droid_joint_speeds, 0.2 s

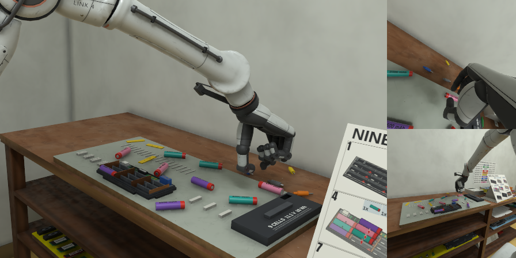R joints 22 25 91 2 31 -24, 728 -227 63, 1 -2 -100, 97 -23 2, 10, tips 24 44 155, 25 89 157, 9 62 105, -14 57 93, -30 55 84. Torso joints 372. Base. Camera -110 -701 437, 74 61 -28, 64 -76 5

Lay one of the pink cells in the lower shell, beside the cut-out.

[0.22, 0.27, -0.40, 0.83, 0.44, -1.57, 0.93, 0.000, 0.000, 0.000, 0.000, 0.000, 0.000, 0.000, 0.000, 0.000, 0.000, 0.000, 0.000, 0.000, 0.000, 0.000, 0.000, 0.000, 0.000, 0.00]
